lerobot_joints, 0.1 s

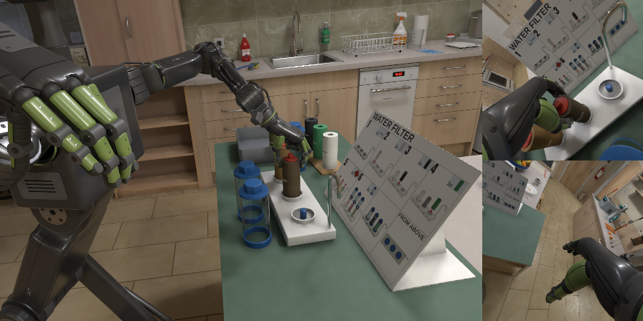R joints 38 111 7 117 112 -87 27, 309 -382 462, 0 0 -100, 100 0 0, 96, tips 15 -12 123, 21 106 124, 4 106 125, -13 107 122, -28 104 102. L joints 102 64 -116 121 49 -61 79, 473 271 147, 0 -1 -100, -99 -13 0, 43, tips 14 -17 124, 24 -76 125, 6 -75 125, -10 -40 61, -21 -39 55. Torso joints 441. Base. Camera 543 -652 595, -21 88 -42, 98 19 -9
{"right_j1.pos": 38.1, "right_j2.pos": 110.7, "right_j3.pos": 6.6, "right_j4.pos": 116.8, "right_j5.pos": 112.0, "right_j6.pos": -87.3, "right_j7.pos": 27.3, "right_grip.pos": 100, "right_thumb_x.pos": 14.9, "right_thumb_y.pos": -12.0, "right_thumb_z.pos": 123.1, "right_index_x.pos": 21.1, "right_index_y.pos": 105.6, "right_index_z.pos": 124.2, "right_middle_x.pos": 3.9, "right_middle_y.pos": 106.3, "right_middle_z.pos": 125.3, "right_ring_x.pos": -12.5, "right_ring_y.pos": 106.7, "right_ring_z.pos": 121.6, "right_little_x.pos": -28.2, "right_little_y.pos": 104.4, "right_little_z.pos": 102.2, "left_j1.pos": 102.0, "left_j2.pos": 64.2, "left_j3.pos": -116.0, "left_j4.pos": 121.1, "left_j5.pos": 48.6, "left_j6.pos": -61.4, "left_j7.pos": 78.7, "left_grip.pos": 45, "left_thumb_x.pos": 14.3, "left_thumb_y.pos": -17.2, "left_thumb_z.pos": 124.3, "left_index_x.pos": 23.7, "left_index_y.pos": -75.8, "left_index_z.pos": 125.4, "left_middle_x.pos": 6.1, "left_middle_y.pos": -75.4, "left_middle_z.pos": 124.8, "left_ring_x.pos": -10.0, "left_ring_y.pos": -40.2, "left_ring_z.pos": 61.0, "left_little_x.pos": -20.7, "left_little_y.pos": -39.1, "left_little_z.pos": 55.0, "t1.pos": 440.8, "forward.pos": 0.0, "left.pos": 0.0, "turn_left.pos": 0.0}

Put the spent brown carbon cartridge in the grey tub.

{"right_j1.pos": 38.1, "right_j2.pos": 110.7, "right_j3.pos": 6.5, "right_j4.pos": 116.8, "right_j5.pos": 111.9, "right_j6.pos": -87.3, "right_j7.pos": 27.3, "right_grip.pos": 100, "right_thumb_x.pos": 14.9, "right_thumb_y.pos": -12.0, "right_thumb_z.pos": 123.1, "right_index_x.pos": 21.1, "right_index_y.pos": 105.6, "right_index_z.pos": 124.3, "right_middle_x.pos": 3.9, "right_middle_y.pos": 106.3, "right_middle_z.pos": 125.3, "right_ring_x.pos": -12.6, "right_ring_y.pos": 106.7, "right_ring_z.pos": 121.6, "right_little_x.pos": -28.2, "right_little_y.pos": 104.3, "right_little_z.pos": 102.2, "left_j1.pos": 102.8, "left_j2.pos": 64.3, "left_j3.pos": -115.5, "left_j4.pos": 121.2, "left_j5.pos": 49.8, "left_j6.pos": -62.0, "left_j7.pos": 77.9, "left_grip.pos": 30, "left_thumb_x.pos": 18.3, "left_thumb_y.pos": -47.2, "left_thumb_z.pos": 116.3, "left_index_x.pos": 21.8, "left_index_y.pos": -59.6, "left_index_z.pos": 121.7, "left_middle_x.pos": 5.9, "left_middle_y.pos": -61.0, "left_middle_z.pos": 120.2, "left_ring_x.pos": -10.1, "left_ring_y.pos": -40.3, "left_ring_z.pos": 58.6, "left_little_x.pos": -20.7, "left_little_y.pos": -39.1, "left_little_z.pos": 53.4, "t1.pos": 440.8, "forward.pos": 0.0, "left.pos": 0.0, "turn_left.pos": 0.0}
